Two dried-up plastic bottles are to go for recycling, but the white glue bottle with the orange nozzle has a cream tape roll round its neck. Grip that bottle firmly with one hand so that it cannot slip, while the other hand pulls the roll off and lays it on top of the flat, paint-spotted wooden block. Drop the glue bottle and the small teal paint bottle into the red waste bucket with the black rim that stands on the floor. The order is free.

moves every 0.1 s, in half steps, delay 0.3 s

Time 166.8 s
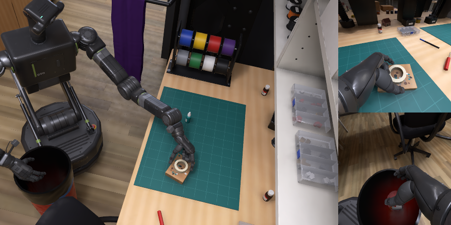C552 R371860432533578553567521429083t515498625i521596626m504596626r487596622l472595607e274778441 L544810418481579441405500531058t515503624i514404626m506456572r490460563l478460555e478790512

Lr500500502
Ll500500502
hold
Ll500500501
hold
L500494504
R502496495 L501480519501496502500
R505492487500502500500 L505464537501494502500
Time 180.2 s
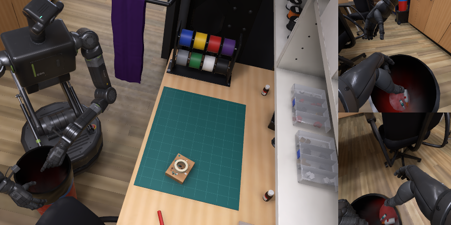C552 R383853396538578550559521422085t515497625i521597626m504597625r487597621l472597606e290784432 L378866442444583504514504599055t515502625i515406626m506456573r490460563l479462558e444833535

Ll500499501
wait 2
L501494502
L501476502
L501456502
L502438499
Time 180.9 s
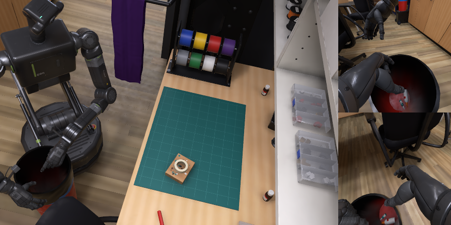C552 R383853396538578550559521422085t515497625i521597626m504597625r487597621l472597606e290784432 L378866442444583504514504599055t514501625i515406625m506457574r490460566l479461559e444833535

L503430497
L505436496
L504450498
L503472501
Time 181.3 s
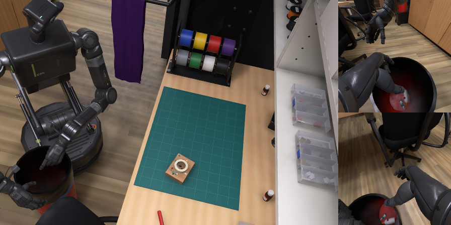C552 R384853396538578550559521422085t515497625i521597626m504597625r487597621l472597606e290784432 L378858442444583504513504599055t514501625i515406625m506457574r490460566l479461559e445833533

hold
hold
hold
hold
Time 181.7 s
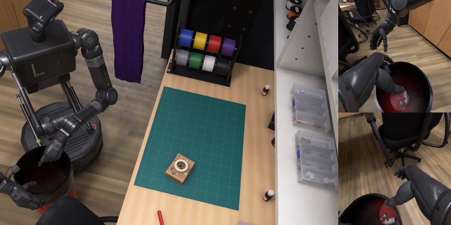C552 R383853396538578550559521422085t515497625i521597626m504597625r487597621l472597606e290784432 L379848441444583504513504599055t515501625i515406625m506457574r490460566l479461559e446831530

hold
hold
hold
hold
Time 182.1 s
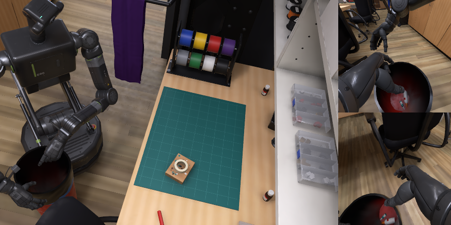C552 R384853396538578550559521422085t515497625i521597626m504597625r487597621l472597606e290784432 L379848441444583504513504599055t514501625i515406625m506457574r490460566l479461559e446831530

hold
hold
hold
hold
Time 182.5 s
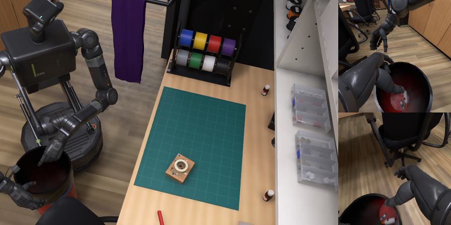C552 R384853396538578550559521422085t515497625i521597626m504597625r487597621l472597606e290784432 L379848441444583504514504599055t514501625i515406625m506457574r490460566l479461559e446831530

done
